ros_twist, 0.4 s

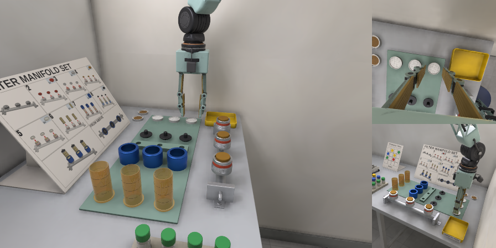R 677 -561 59, 0 0 -100, -100 -1 0, 60. Camera 581 267 389, 13 -90 -43, -99 -15 2

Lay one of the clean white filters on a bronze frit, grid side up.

twist: {linear: {x: -0.001, y: 0.001, z: -0.051}, angular: {x: 0.00, y: 0.00, z: 0.00}}
gripper: {position: 0.060}
